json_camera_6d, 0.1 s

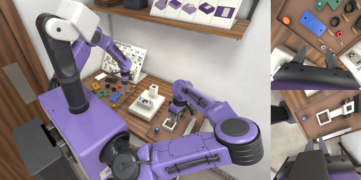R 211 153 813, 0 77 64, 72 -45 53, 22. L -73 -23 1140, -2 73 68, 6 -68 73, 61. Base. Camera 812, 0 -77 -64
{"right": {"position": [0.211, 0.153, 0.813], "rotation": [-0.695, -0.460, 0.553, 0.719, -0.449, 0.531], "gripper": 0.022}, "left": {"position": [-0.073, -0.023, 1.140], "rotation": [-0.998, -0.053, 0.028, 0.057, -0.682, 0.729], "gripper": 0.061}, "base": [0.000, 0.000, 0.000]}

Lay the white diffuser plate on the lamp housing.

{"right": {"position": [0.211, 0.153, 0.813], "rotation": [-0.695, -0.459, 0.553, 0.719, -0.448, 0.531], "gripper": 0.022}, "left": {"position": [-0.125, -0.054, 1.183], "rotation": [-0.989, 0.065, -0.135, -0.142, -0.697, 0.703], "gripper": 0.061}, "base": [0.000, 0.000, 0.000]}
